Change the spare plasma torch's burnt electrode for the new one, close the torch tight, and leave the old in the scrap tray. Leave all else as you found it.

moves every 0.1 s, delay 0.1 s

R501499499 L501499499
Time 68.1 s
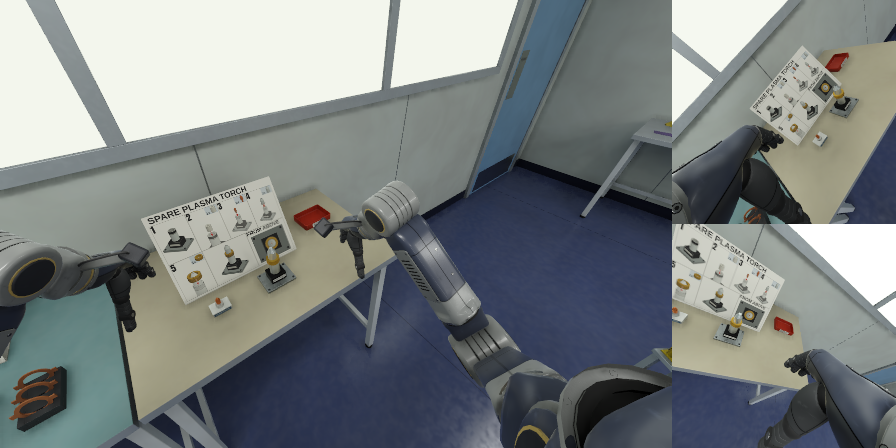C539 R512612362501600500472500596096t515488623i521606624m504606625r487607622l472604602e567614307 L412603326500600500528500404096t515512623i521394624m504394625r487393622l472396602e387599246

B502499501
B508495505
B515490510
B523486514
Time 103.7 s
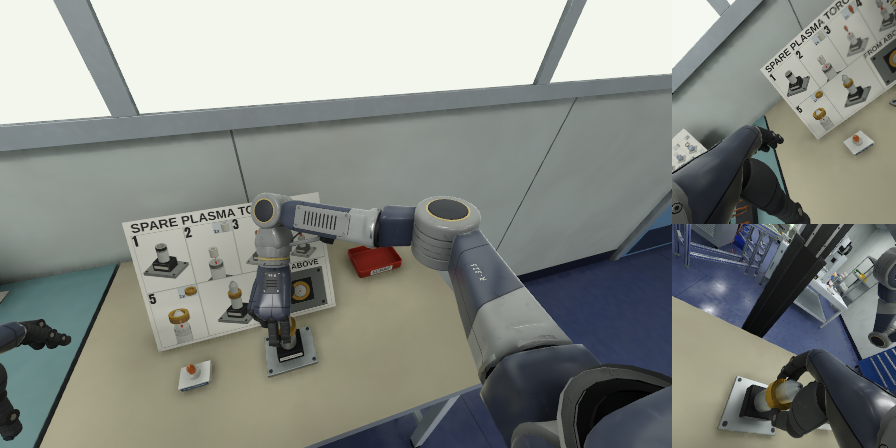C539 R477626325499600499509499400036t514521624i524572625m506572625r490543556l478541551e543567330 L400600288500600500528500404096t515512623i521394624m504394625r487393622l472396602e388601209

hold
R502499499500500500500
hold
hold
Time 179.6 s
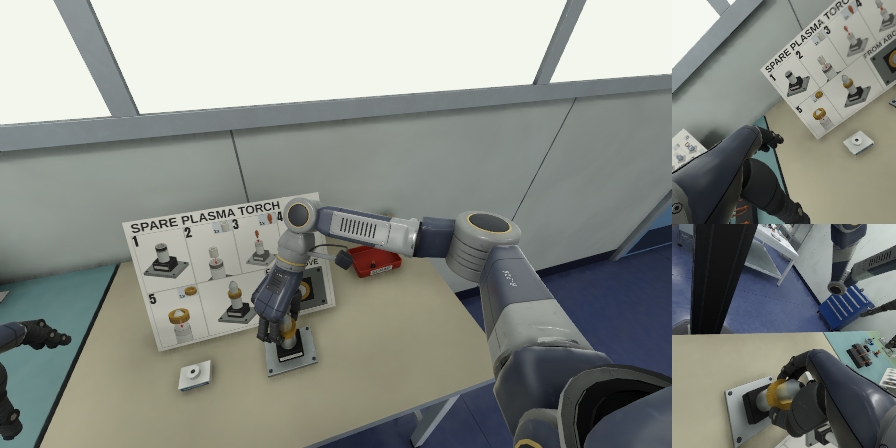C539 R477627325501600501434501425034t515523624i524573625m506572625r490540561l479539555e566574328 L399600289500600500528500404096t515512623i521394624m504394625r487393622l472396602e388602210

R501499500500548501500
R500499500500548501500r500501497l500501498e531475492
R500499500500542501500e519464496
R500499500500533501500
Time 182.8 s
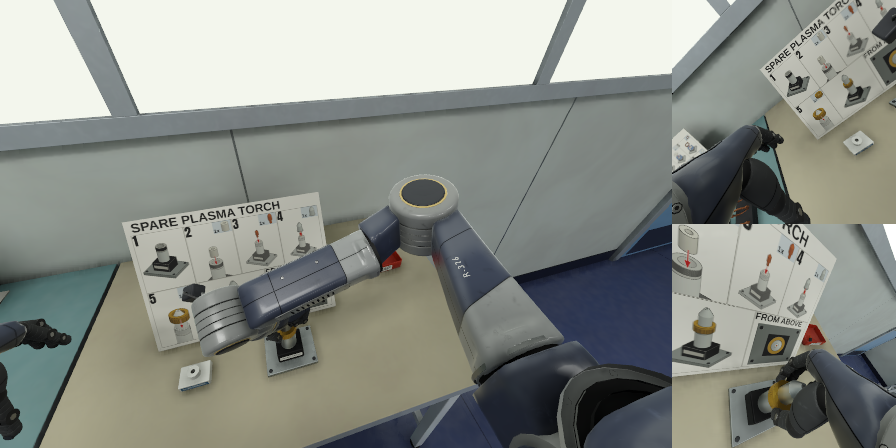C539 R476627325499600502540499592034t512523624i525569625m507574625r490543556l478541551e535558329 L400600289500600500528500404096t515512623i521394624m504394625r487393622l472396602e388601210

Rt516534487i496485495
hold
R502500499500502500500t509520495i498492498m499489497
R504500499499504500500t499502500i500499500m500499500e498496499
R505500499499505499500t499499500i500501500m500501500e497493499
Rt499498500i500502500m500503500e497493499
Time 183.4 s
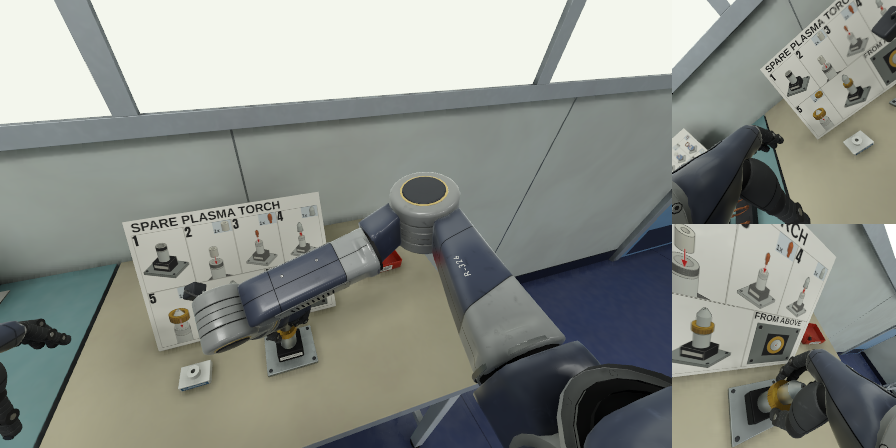C539 R477627325500600501543499590037t513520624i525571625m507574625r490543556l478541551e534556329 L400600289500600500528500404096t515512623i521394624m504394625r487393622l472396602e388602210

R503496499500500500500t500498500i500503500m500504500
R502489499500496500500t500493500i499506500m500507500r500499502l500499501e505489500
R502480499500490500500t501491500i499508500r500499504l500499503e508484499
R501473499500483500500t502495500i499506500m500502500l501498506e517480500
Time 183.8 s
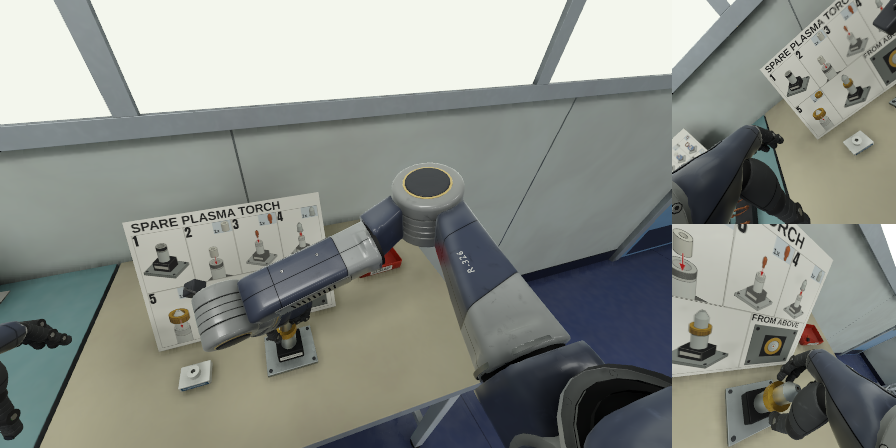C539 R477621325500600501533499594053t513513624i525579625m507581625r490542559l478540553e536551328 L400600289500600500528500404096t515512623i521394624m504394625r487393622l472396602e388601210

R501470499500479500500i499502500r500499506e521478499
R501469499500477500500t501501500e524478498
R504470497500476500500r500499505l500500503e530485499
R509472495500475500500r500500502l500500502e537491499
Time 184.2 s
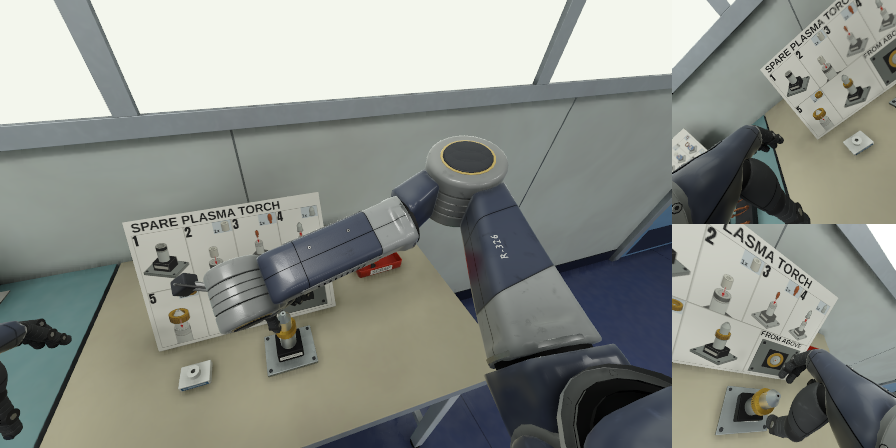C539 R478609325501600501503499600053t515513624i524580625m507581625r490540564l479539557e547542328 L400600289500600500528500404096t515512623i521394624m504394625r487393622l472396602e388602210

R519477491500475500500r500500502l500500502e547493497
R531483485500474501500e558494491
R540489480500474501500e568505487
R544491479500474500500e572523483
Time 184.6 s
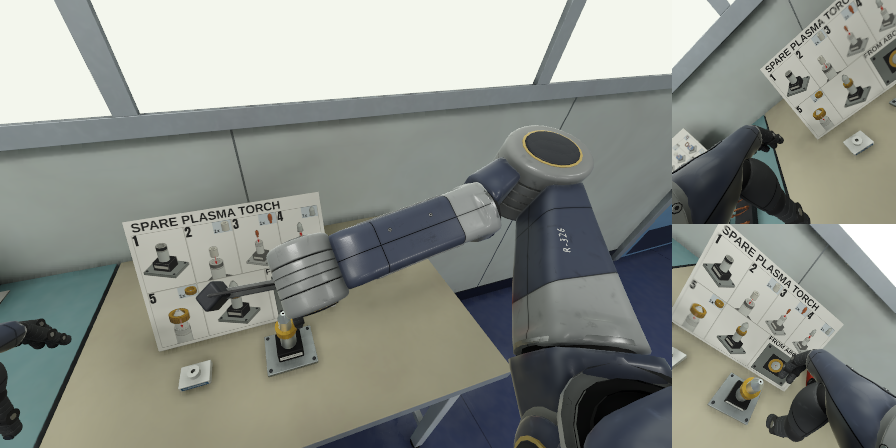C539 R490601319500600501464499593053t515513624i524580625m507581625r490540566l479539559e572541325 L400600289500600500528500404096t515512623i521394624m504394625r487393622l472396602e388602210

R544492479500475500500e573536476
R542493481500477500500
R535494484500480499500
R524495488500486499500
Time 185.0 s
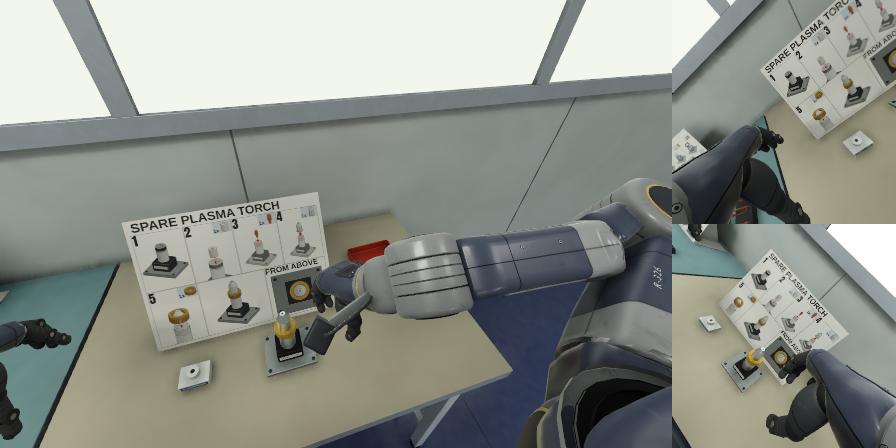C539 R507598311500600501434499576053t515513624i524580625m507581625r490540566l479539559e600554311 L399600289500600500528500404096t515512623i521394624m504394625r487393622l472396602e388602210

R514497492499491500500
hold
hold
hold
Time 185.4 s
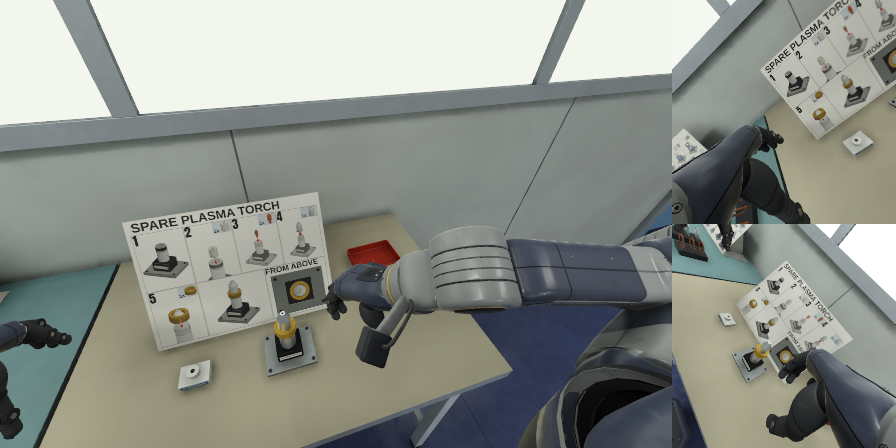C539 R510598309500600500429500570053t515513624i524580625m507581625r490540566l479539559e606558306 L399600289500600500528500404096t515512623i521394624m504394625r487393622l472396602e388602210

hold
R501499499
hold
hold
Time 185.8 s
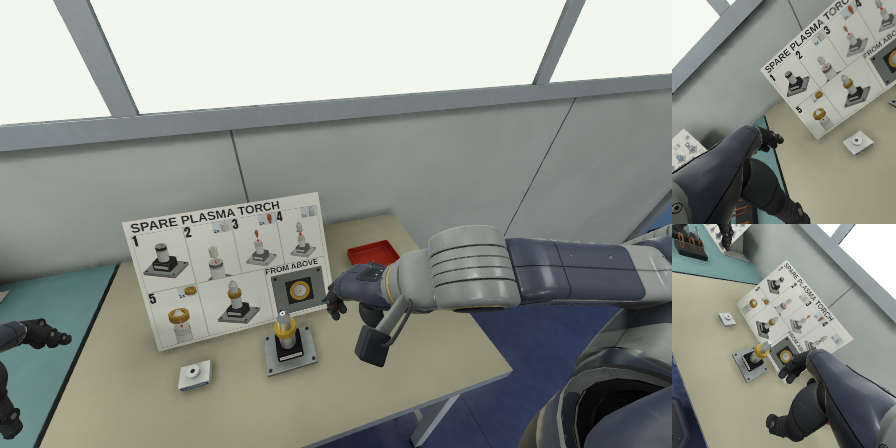C539 R511597309500600500429500570053t515513624i524580625m507581625r490540566l479539559e606558306 L399600289500600500528500404096t515512623i521394624m504394625r487393622l472396602e388602210

hold
hold
hold
hold
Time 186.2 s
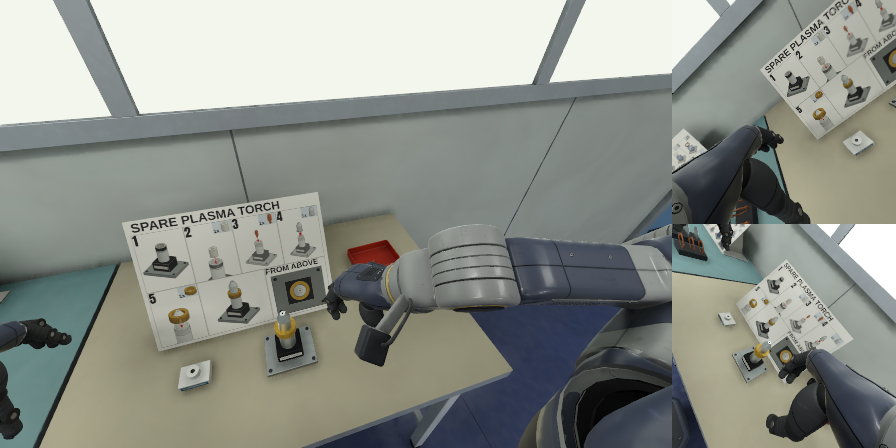C539 R511597309500600500429500570053t515513624i524580625m507581625r490540566l479539559e606558306 L399600289500600500528500404096t515512623i521394624m504394625r487393622l472396602e388602210

done
